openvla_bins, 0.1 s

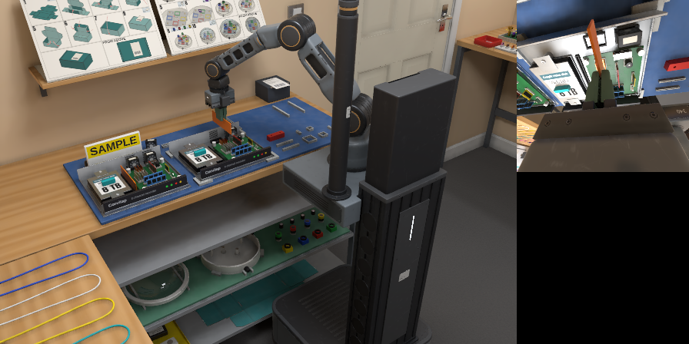R -137 -206 1909, 2 85 53, 84 -30 45, 2. Base. Camera 1810, -2 -85 -52

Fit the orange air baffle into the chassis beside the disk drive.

126 139 114 128 128 128 0 128 128 128
